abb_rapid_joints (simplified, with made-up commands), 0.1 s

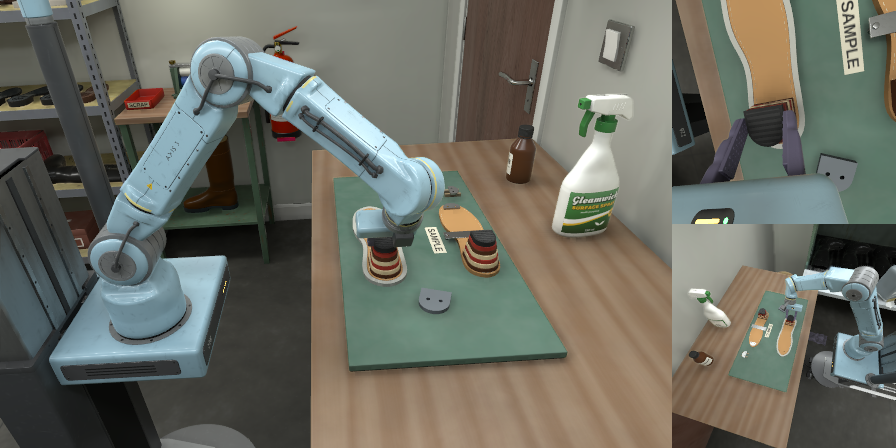R joints 1 33 -18 95 17 86 27, 570 -18 86, -3 53 -85, 100 2 -2, 41. Torso joints 572. Base. Camera 456 -762 584, 0 85 -52, 100 -3 -4
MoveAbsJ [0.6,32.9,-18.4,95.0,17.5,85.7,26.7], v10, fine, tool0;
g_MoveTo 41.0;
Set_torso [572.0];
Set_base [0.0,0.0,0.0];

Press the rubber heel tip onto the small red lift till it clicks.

MoveAbsJ [0.6,32.3,-18.3,95.3,17.7,85.1,26.5], v30, fine, tool0;
g_MoveTo 31.8;
Set_base [-0.1,0.0,0.0];
